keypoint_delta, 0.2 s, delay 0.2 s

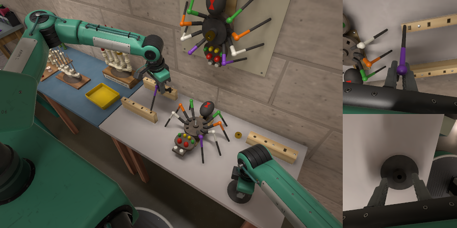R 186 758 281, 0 100 0, -34 0 -94, 48. L -95 622 663, 3 100 3, -58 -1 81, 11. Base. Camera 801, -6 76 64, 100 8 0

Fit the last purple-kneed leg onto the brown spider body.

R500500500 L536511403512501489491501502 B500500500
